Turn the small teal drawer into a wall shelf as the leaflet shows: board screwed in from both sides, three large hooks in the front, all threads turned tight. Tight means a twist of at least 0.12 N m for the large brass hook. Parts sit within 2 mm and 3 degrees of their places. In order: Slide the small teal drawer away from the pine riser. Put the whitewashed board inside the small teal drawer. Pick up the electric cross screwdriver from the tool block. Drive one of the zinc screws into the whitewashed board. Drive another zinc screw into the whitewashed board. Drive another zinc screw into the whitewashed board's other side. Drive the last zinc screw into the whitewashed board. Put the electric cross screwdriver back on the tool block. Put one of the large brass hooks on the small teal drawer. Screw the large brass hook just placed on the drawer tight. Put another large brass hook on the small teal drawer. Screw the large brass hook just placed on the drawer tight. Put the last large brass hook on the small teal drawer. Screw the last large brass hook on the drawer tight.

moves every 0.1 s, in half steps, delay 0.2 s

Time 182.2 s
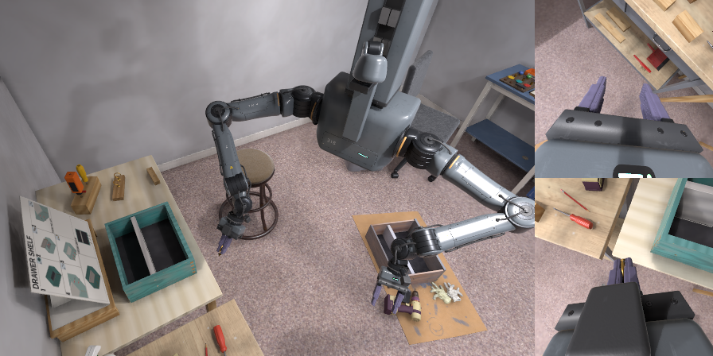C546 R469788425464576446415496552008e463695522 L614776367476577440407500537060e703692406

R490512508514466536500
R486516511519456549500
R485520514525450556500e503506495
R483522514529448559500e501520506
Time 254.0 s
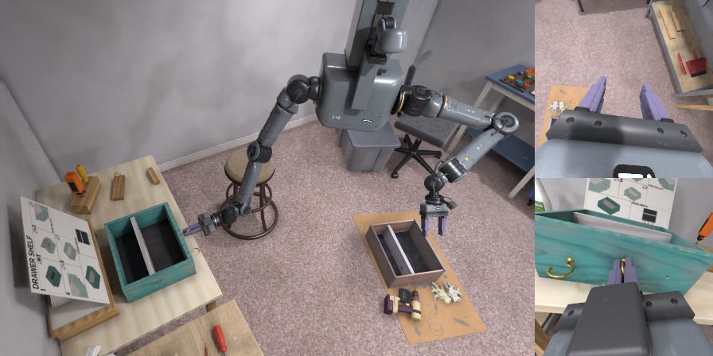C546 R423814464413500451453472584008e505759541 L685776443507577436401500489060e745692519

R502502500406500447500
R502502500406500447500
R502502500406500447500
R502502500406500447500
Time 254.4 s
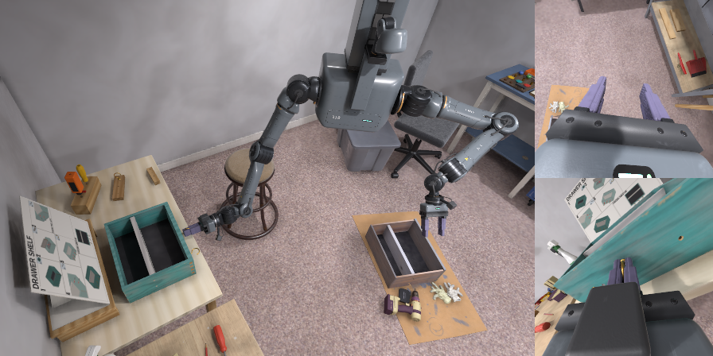C546 R423814464413500451462561569008e508761543 L685776443507577436401500489060e745692519

R502502500406500447500e513506505
R502502500413500450539
R502502500446500469500
hold
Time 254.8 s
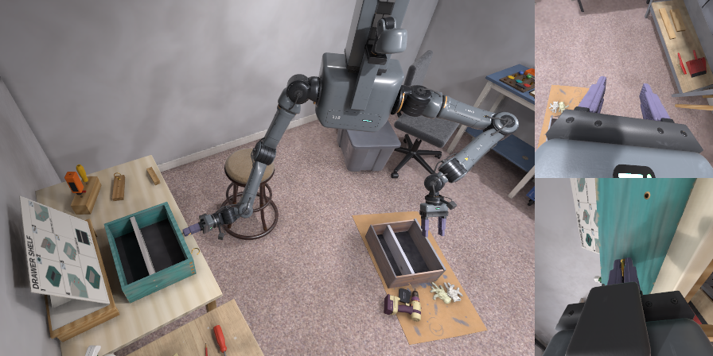C546 R423814464413500451496600508008e512763544 L685776443507577436401500489060e745692519

hold
hold
hold
hold
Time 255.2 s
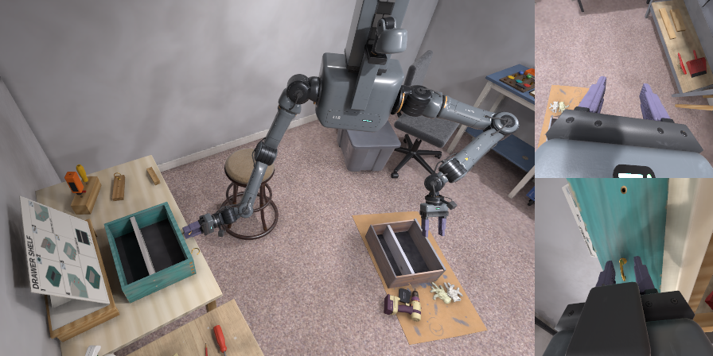C546 R423814463413500451500600500043e512763544 L685776443507577436401500489060e745692519

hold
R498500500540500522500
R500500500582500545500
R500498500594500553500
R500500500594500553500
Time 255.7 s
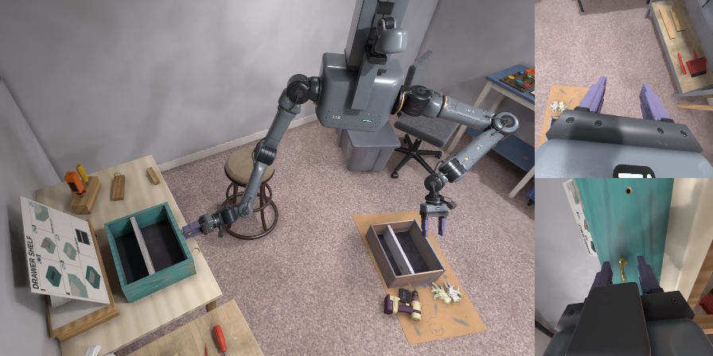C546 R423814464413500451488597522047e511762543 L685776443507577436401500489060e745692519

R500500500594500553500
R500500500594500553500
R500500500593500551500
R500502500593500551500
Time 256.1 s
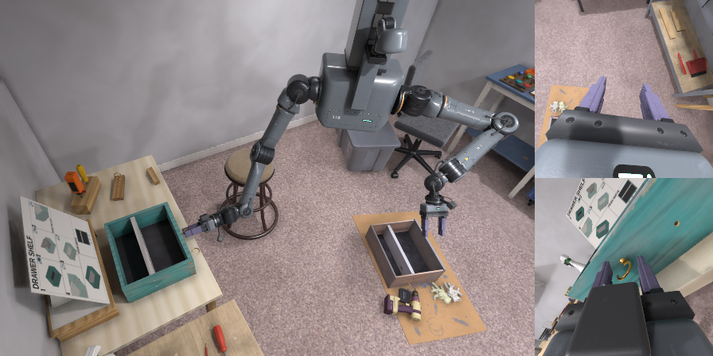C546 R423814463413500451459555573047e508761542 L685776443507577436401500489060e745692519

R498500500594500553500e482488494
R500500500594500553500
R498498500594500553500
R502500498596500553500
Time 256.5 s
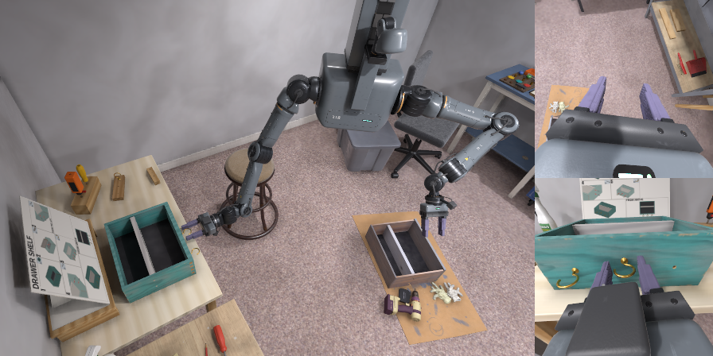C546 R423814464413500451455465582047e504758541 L685776443507577436401500489060e745692519

R500500500593500551500
R500500500593500551500
R500500500594500553500
R500500500594500553500
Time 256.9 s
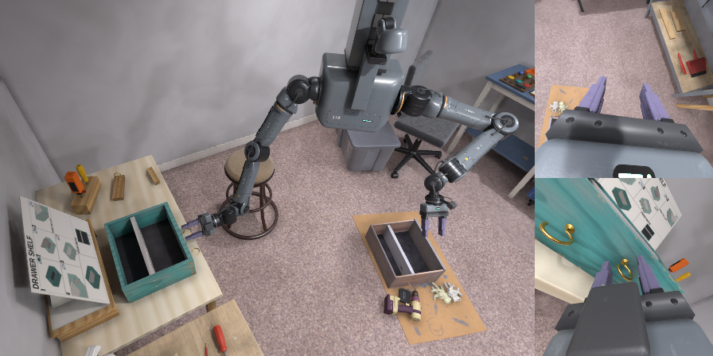C546 R423814464413500451477411540047e502757541 L685776443507577436401500489060e745692519

R500500500594500553500
R498500500594500553500e481484496
R500500498594500553500
R498498500594500553500
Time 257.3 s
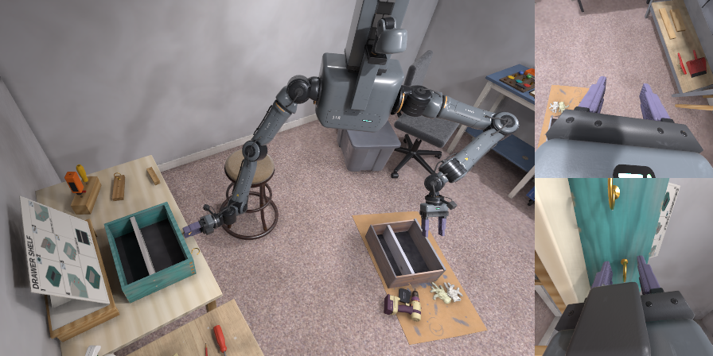C546 R423814464413500452517406469047e499755540 L685776443507577436401500489060e745692519

R502502500593500551500
R500502500593500551500
R500500500596500553500
R500498500594500553500
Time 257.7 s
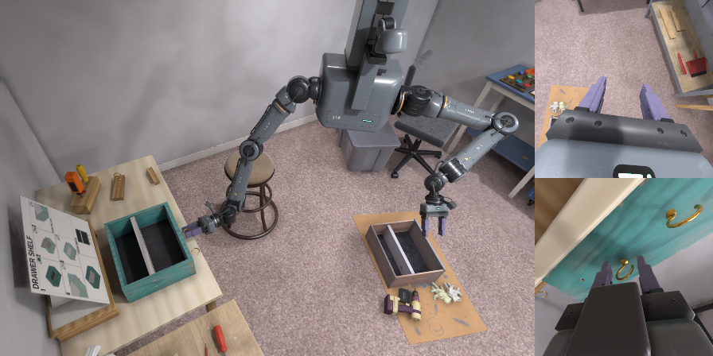C546 R423814464413500451545463419047e495752539 L685776443507577436401500489060e745692519

R500500500594500553500
R500500498593500551500
R500500498593500551500e478472484
R500500500594500553460
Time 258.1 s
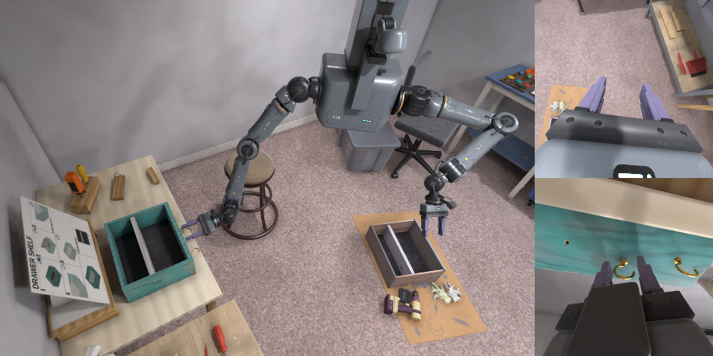C546 R423814464413500451541554426047e490747537 L685776443507577436401500489060e745692519

R500500500594500553460
R500500500588500548460
R498498500554500529500
hold
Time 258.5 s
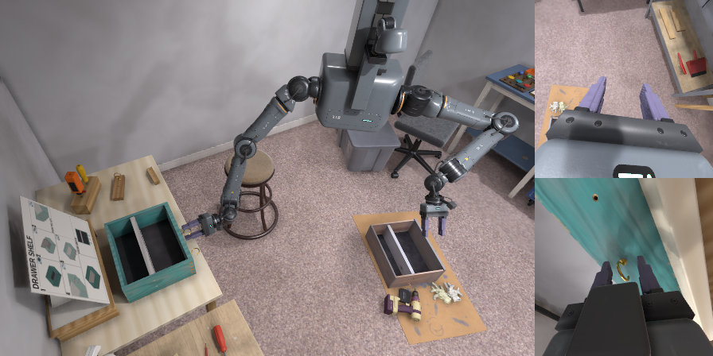C546 R423814464413500451512596477047e488743534 L685776443507577436401500489060e745692519

R502502500502500500460
hold
R500500500
hold
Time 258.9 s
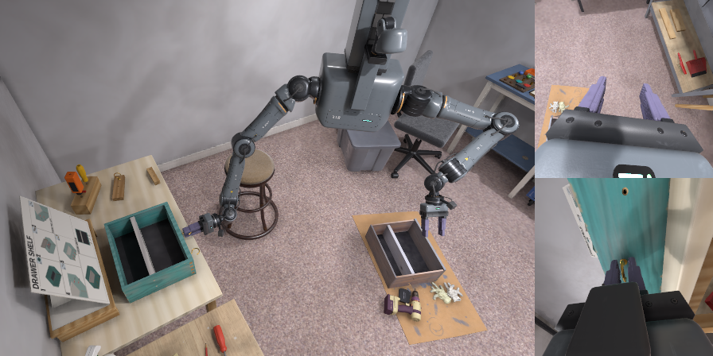C546 R423814464413500451500600501011e486741533 L685776443507577436401500489060e745692519

hold
R500502500460500476497
R500502500418500455500
R500502500404500447500
R500502500404500446506
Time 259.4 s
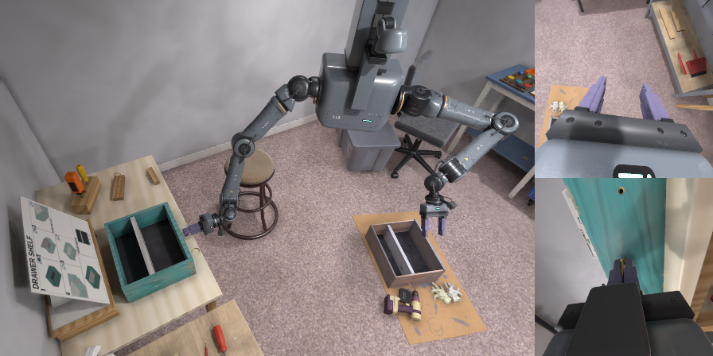C546 R423814464413501451507599488008e486741533 L685776443507577436401500489060e745692519

R500502500404500446500
R500502500404502447500
R500502500406502447500
R500502500406500445500
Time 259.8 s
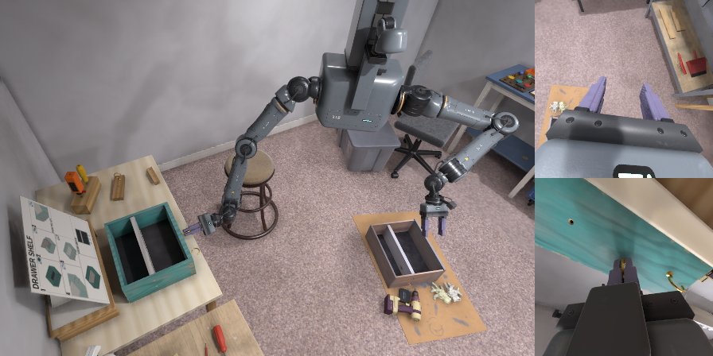C546 R423814464413500451543548423008e491748537 L685776443507577436401500489060e745692519

R500502500404500446500
R500502500404500446500
R500502500404500446500
R500502500404500446500
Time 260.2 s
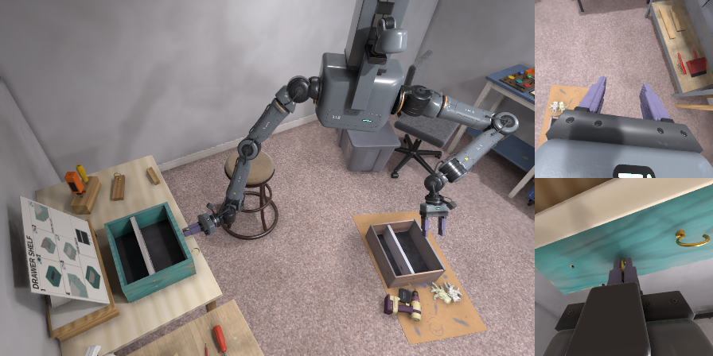C546 R423814464413500451547477415008e494751539 L685776443507577436401500489060e745692519

R500502500404500447500
R500502500404502447500
R502502500404502446500
R502502500404500446500
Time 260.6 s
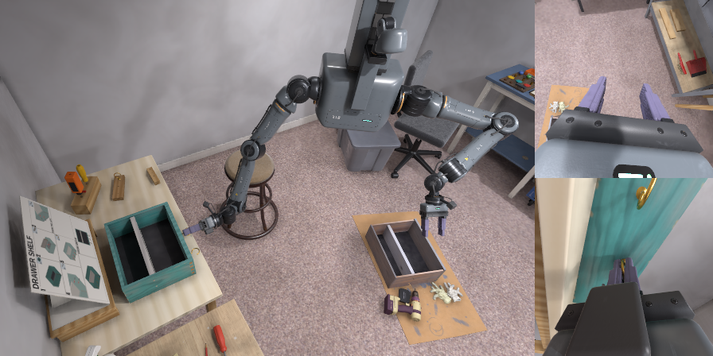C546 R423814464413500451524412458008e498754540 L685776443507577436401500489060e745692519

R502502500404500446500e510506500
R502502500406500445500
R502502500406500447500
R502502500406502447500
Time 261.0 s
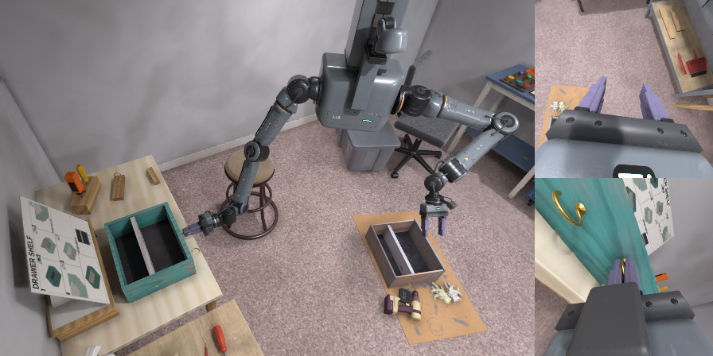C546 R423814464413500451484406530008e502756540 L685776443507577436401500489060e745692519

R502502500406500447500
R502502500406500447500
R502502500406500447500
R502502500406500447500
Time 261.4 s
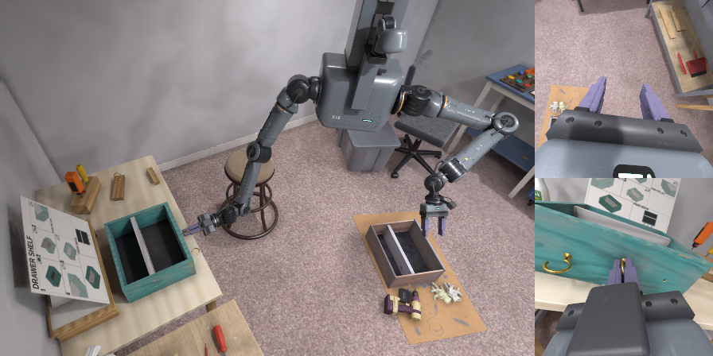C546 R423814463413500451455462581008e505758540 L685776443507577436401500489060e745692519

R502502500406500445500
R502502500406500445500
R500502500406500447500e509506504
R500502500409500449500
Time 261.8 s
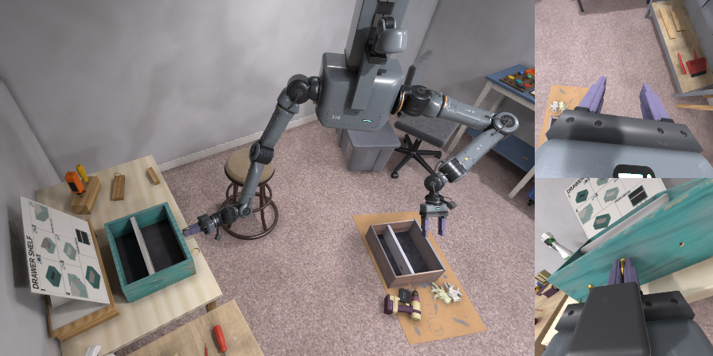C546 R423814463413500451456544579008e508760542 L685776443507577436401500489060e745692519

R500502500425500459500
R500502500444502469500
R500502500453502472500
R500502500455500473500
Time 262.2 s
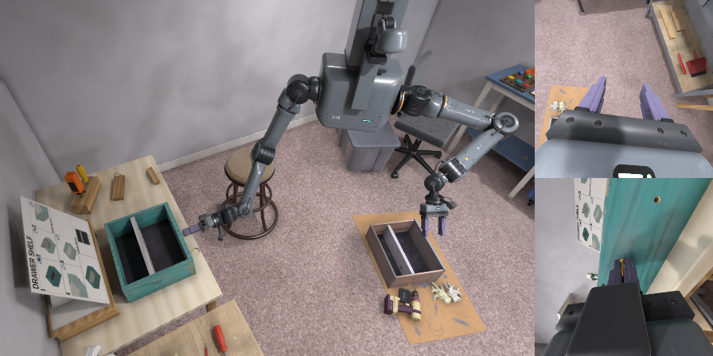C546 R423814463413500451483594530008e510762543 L685776443507577436401500489060e745692519

R500502500463500480500
R500502502470500484500
R500502502474500485500
R500502502476500485506
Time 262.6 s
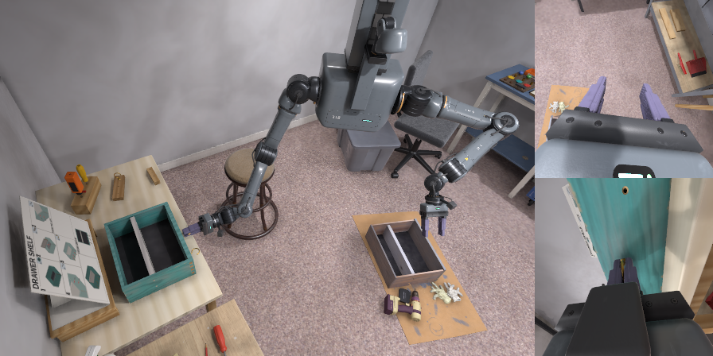C546 R423814463413500451503600495009e513763543 L685776443507577436401500489060e745692519

R500502502483500489500
R500502502493502495506
hold
hold
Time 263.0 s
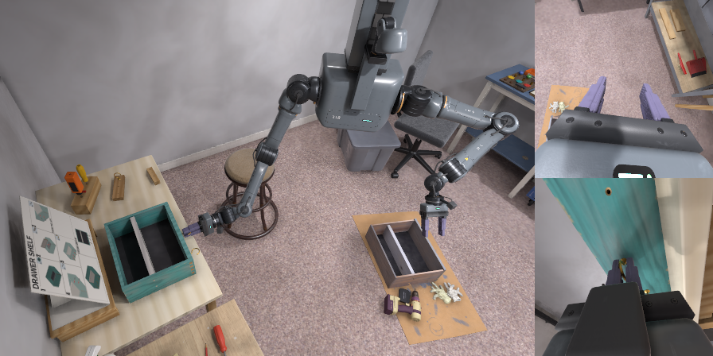C546 R423814463413500451510598482012e514763544 L685776443507577436401500489060e745692519

R500502502498500498500
hold
hold
hold
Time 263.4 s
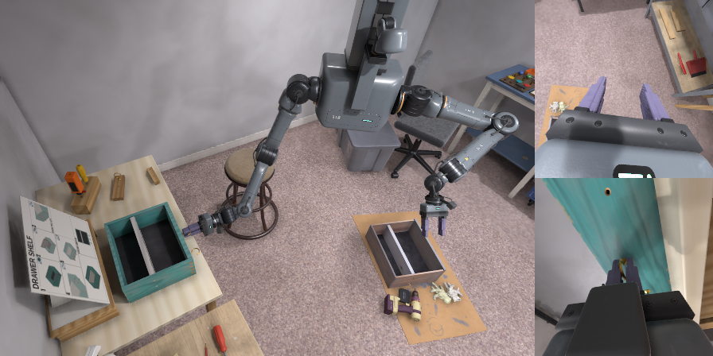C546 R423814463413500451510598482012e514763544 L685776443507577436401500489060e745692519

hold
R500502502500500498528
hold
hold
hold
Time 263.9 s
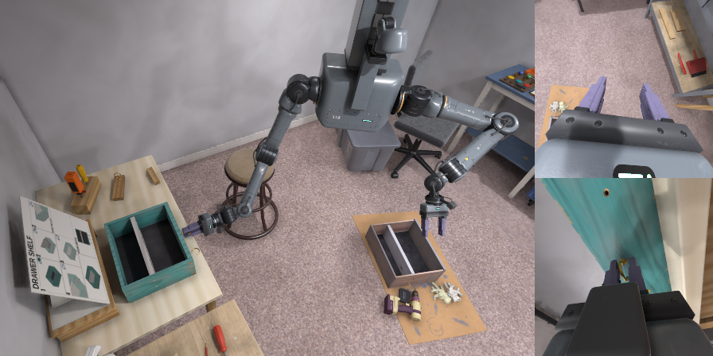C546 R423814463413501451511598481034e514764545 L685776443507577436401500489060e745692519

R505500503
R512500508
R523500513e502506528
R537496520504500499500
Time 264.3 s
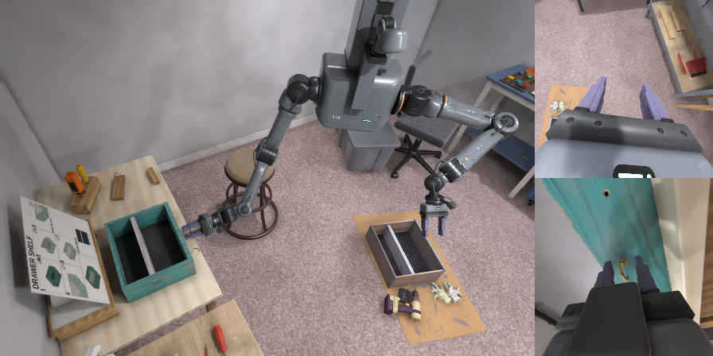C546 R424814464413501451511598481040e514764546 L685776443507577436401500489060e745692519

R540488524511500495500
R538478522524500487500e476498595
R531464518536498480500e455482600
R526452515547494473500
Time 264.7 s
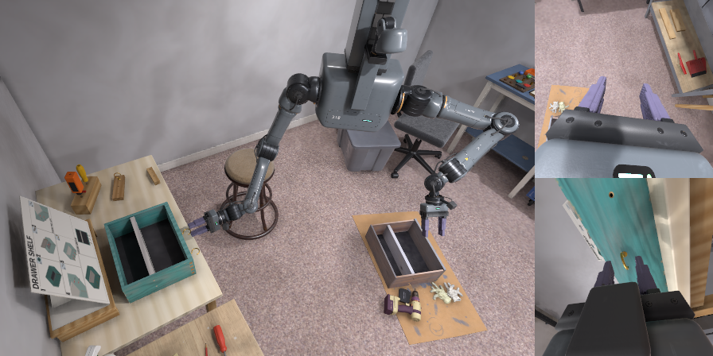C546 R432812468413507452515598488040e512765562 L685776443507577436401500489060e745692519

R525446511552490468500
R527442510556484465500
R527442510556482465500
R525442511550482468500
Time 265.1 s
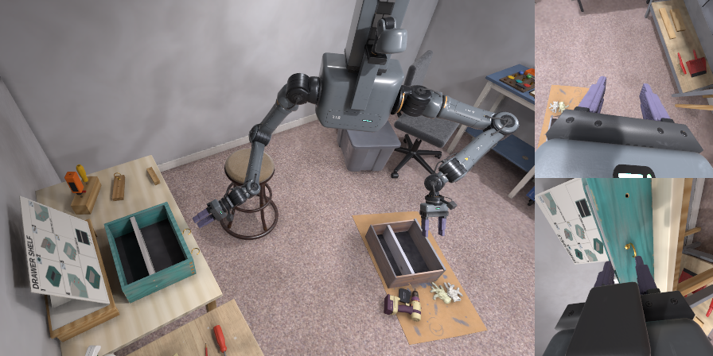C546 R437803471419538455533593519040e504760576 L685776443507577436401500489060e745692519

R521448512541482472500
R513464511530486479500
R506482509517492486500
R503492503
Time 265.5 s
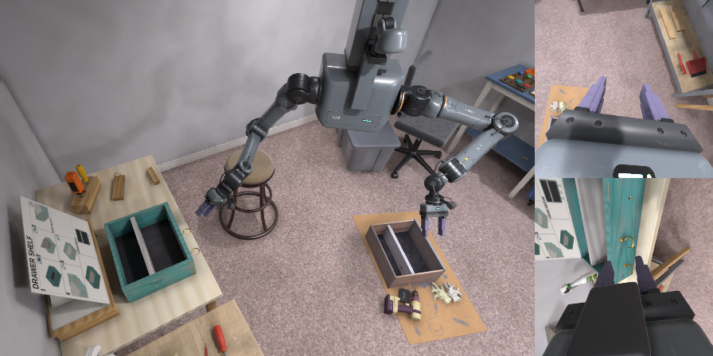C546 R443791474438570466547569556040e503759579 L685776443507577436401500489060e745692519

R500498500502500498500
hold
hold
hold
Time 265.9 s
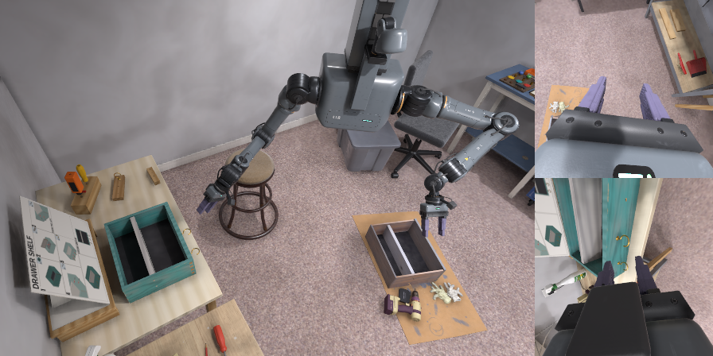C546 R444788475444577469549561563040e509763574 L685776443507577436401500489060e745692519

hold
R500500500 B504497497
B510492492
B517486487
B525480482
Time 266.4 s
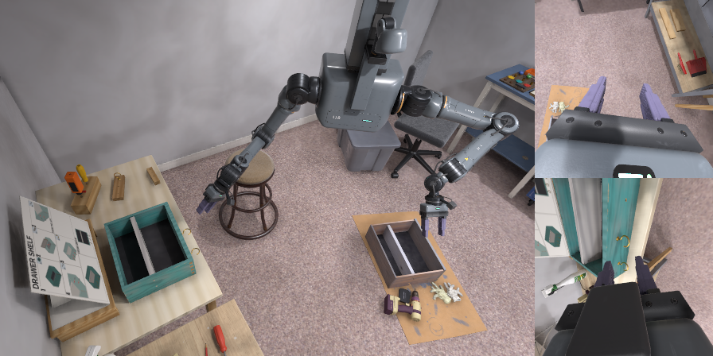C546 R444789475444577470549561562040e509763574 L684776442507577436401500489060e745692518

B531475476
B537470472
B541465468
B545462465
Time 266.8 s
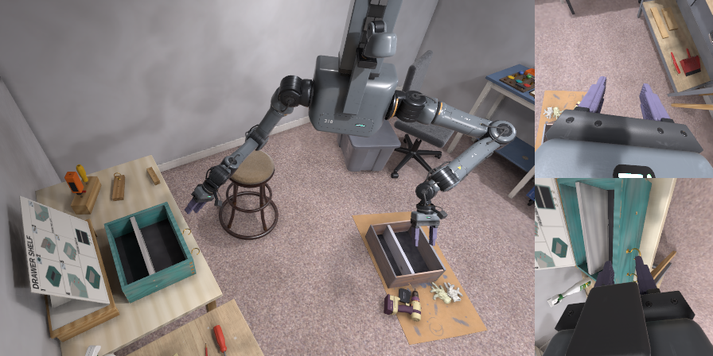C546 R429788475442577473553561559040e500763570 L668776429503577436400500495060e732692501

B548460463
B550458461
B551457460
B550457461
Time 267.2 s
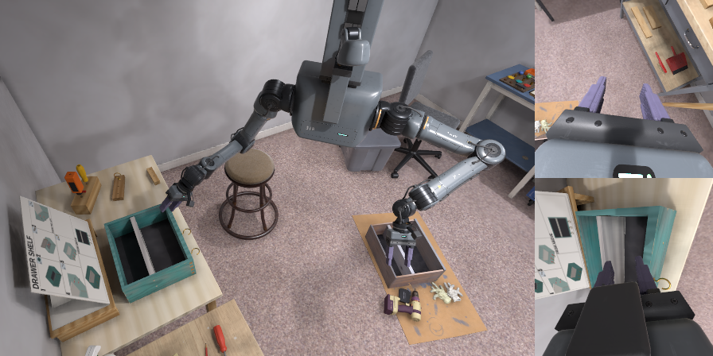C546 R401788477439577479559561553040e482763564 L633776405496577436400500506060e705692471

B549458462
B547460463
B544463465
B540466469
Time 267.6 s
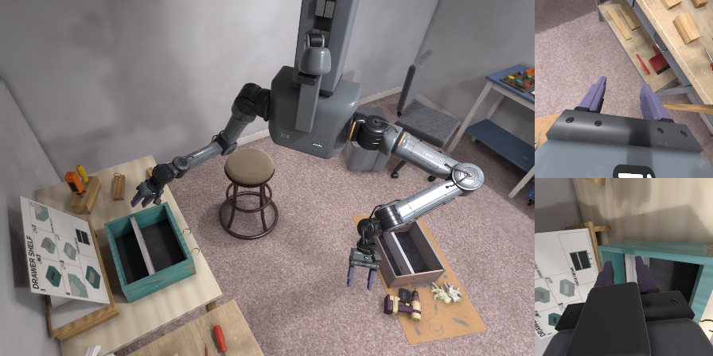C546 R366788483437577487565561545040e456763558 L586776381487577437402500519060e662692432

B535471473
B530476477
B523482482
B516487488
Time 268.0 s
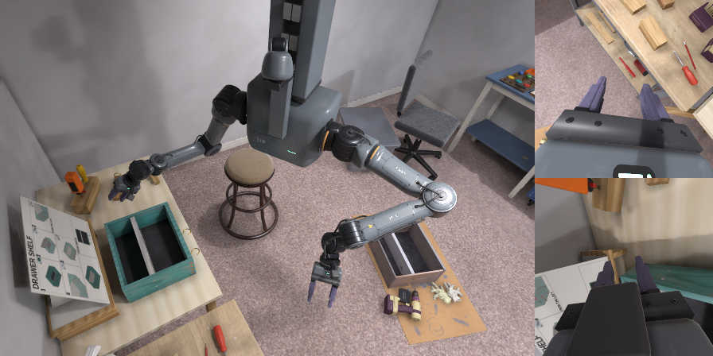C546 R345788490436577493569561539040e443763557 L555776369482577438404500528060e640692417

B509493493
hold
hold
hold
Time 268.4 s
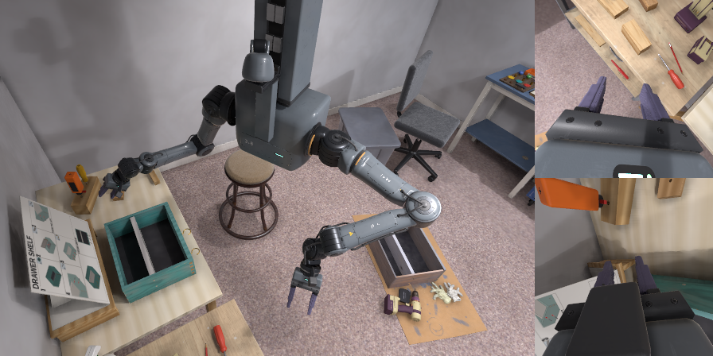C546 R335788494436577495571561536040e436763557 L540776364480577439405500531060e627692408

hold
hold
hold
R495506515507492496500
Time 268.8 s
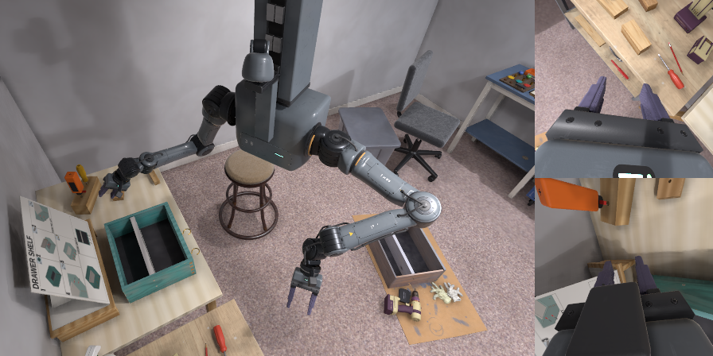C546 R335788494436577495571561536040e436763557 L541776364480577439405500532060e627692409

R491512533514482491500
R486520556523468483500
R482528576532456477500
R479534591535448472500
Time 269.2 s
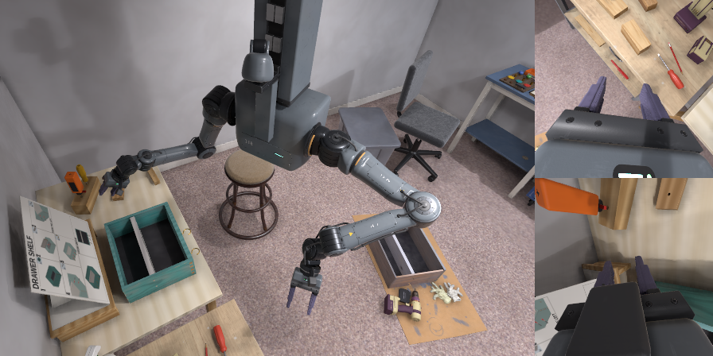C546 R334790499441580495569554548040e438765554 L541776364480577439405500532060e627692408

R477536599534442470500
R477536599530438469500
R477536601526436468500
R477534601522434469500
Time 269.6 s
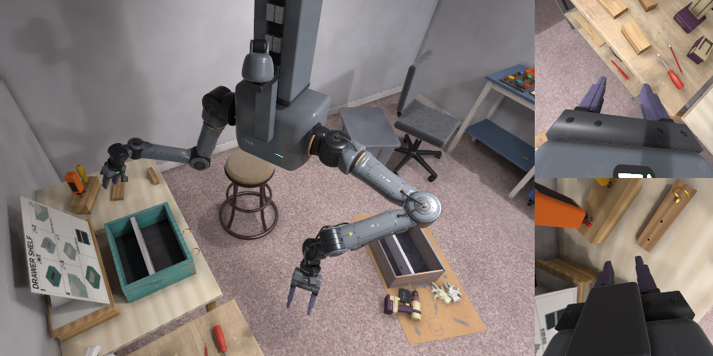C546 R329798520461592497549524584040e436767537 L541776364480577439405500532060e627692409

R477532599520434469500
R478528595516436472500
R480524584510442473500e420430571
R487520562505458478500e437436559
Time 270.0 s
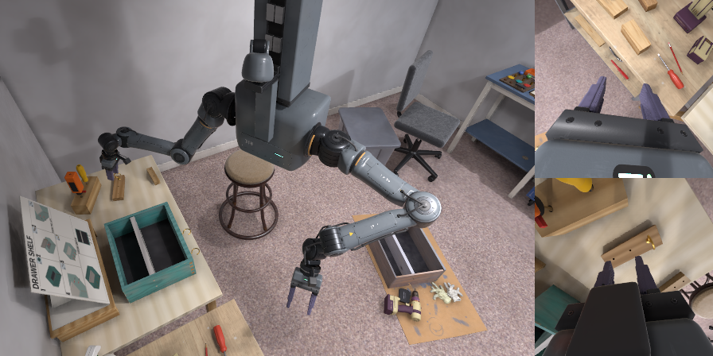C546 R324806542486599498504503600040e417758537 L541776364479577439405500532060e627692409

R493512541503474487500e462456539
R498508519503488493500
R499502506
R500500500500500500500
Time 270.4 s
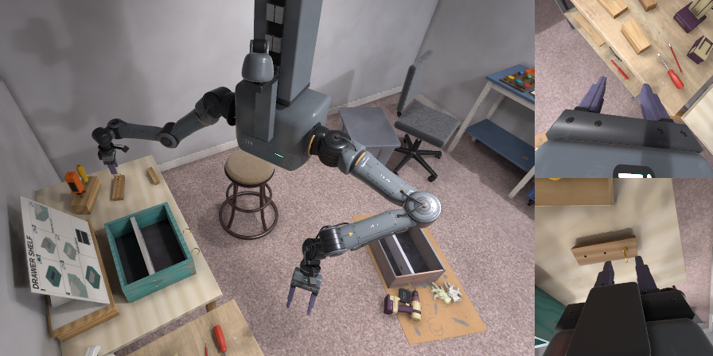C546 R322810554500600500475500597040e404745550 L541776364480577439405500532060e627692409

hold
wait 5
R502498500
hold
R500500500
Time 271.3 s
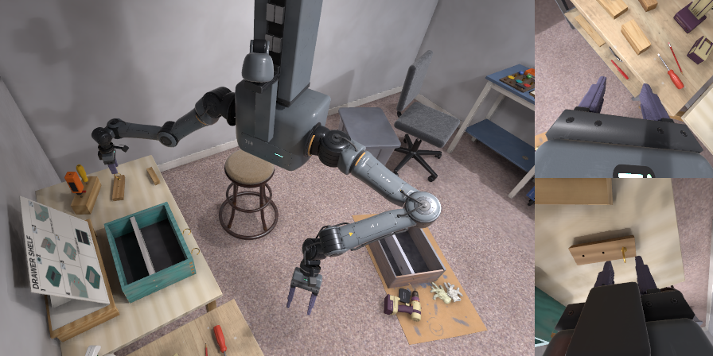C546 R322810554500600500475500597040e403744550 L541776364480577439405500532060e627692408

hold
hold
R500510502500502500500
R500520502500506500500
R500534502500508500500
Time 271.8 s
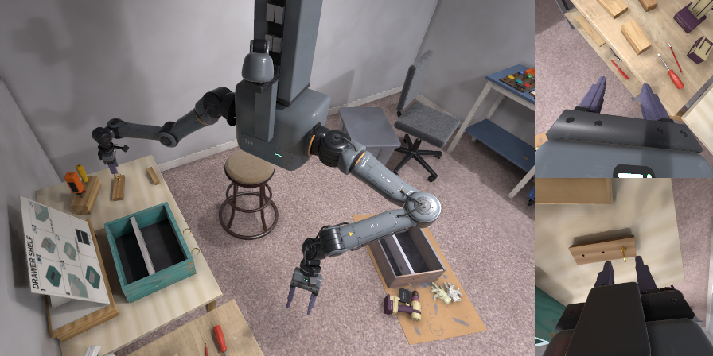C546 R322810554500600500475500597040e403744550 L541776364480577439405500532060e627692408

R500544500500506502500
R500546500500504502500
R502544500
R500532500
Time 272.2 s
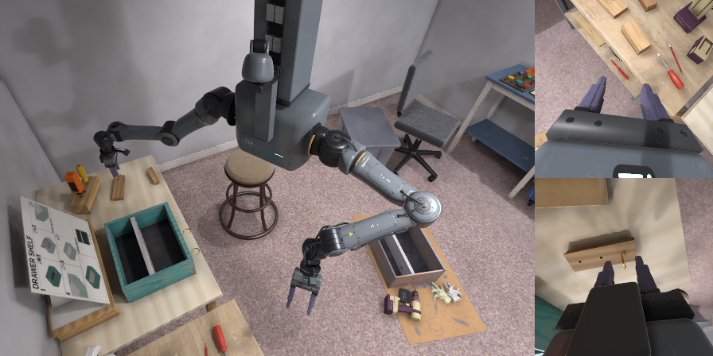C546 R322818555500600500480500598040e404744552 L541776364480577439405500532060e627692408

R500522502
hold
R500502500
hold
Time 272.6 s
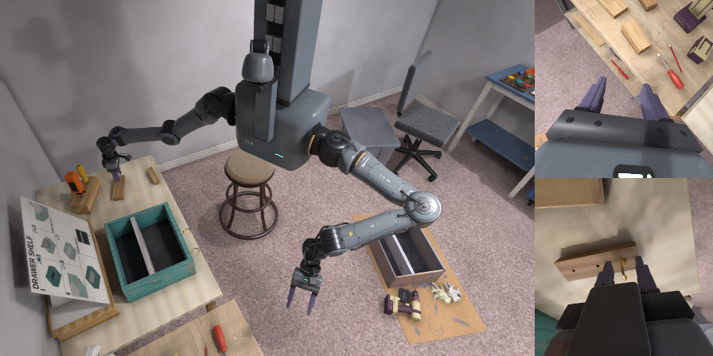C546 R322824555500600500480500598040e403744553 L541776364480577439405500532060e627692408

R500500500500500500460
R500500500
hold
hold
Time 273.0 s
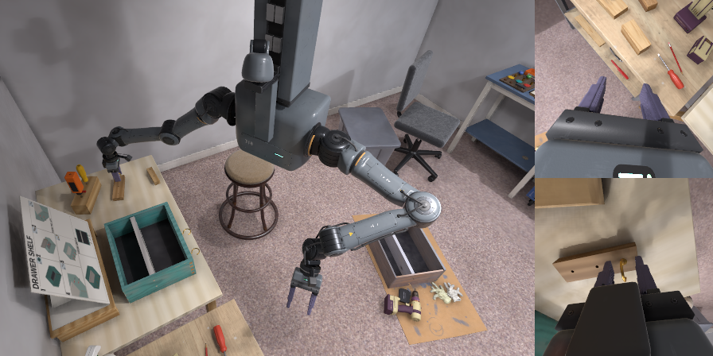C546 R322825555500600500480500598040e403744553 L541776364480577439405500532060e627692408

hold
hold
hold
hold
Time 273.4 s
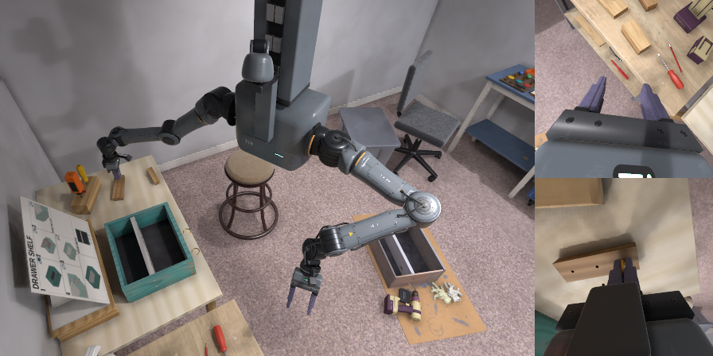C546 R322825555500600500480500598007e403744553 L541776364480577439405500532060e627692408

R500494500
R500484500
R500466498500500502500
R498450498501500506500
R494434501502500516500
